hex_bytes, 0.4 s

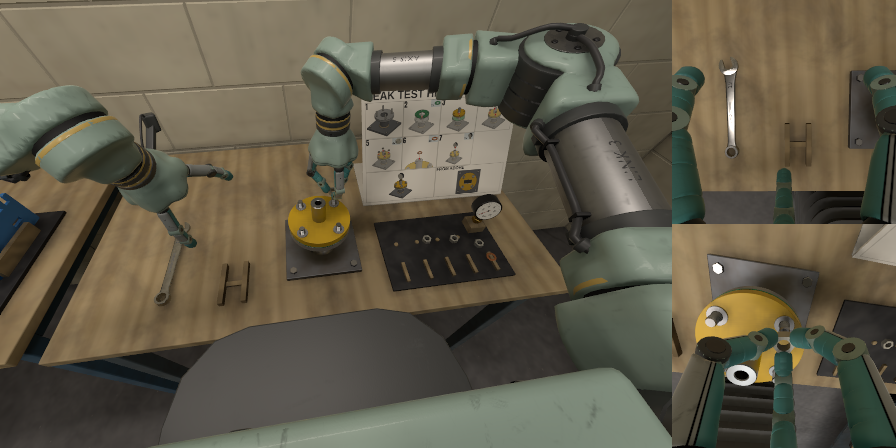R -5 408 420, 0 100 0, 97 0 -24, 14, tips 0 -15 146, 13 7 146, -13 7 146. L -276 359 341, -7 88 47, 80 -23 55, 142, tips 0 82 147, 71 -41 147, -71 -41 147. Base. Head -8 52. Camera 1389, 0 79 62, 100 0 0

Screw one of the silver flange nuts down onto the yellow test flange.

80B800885800800800FF080080080080080080080080080080080080080080080000C800800800800800800800800800800800800800800
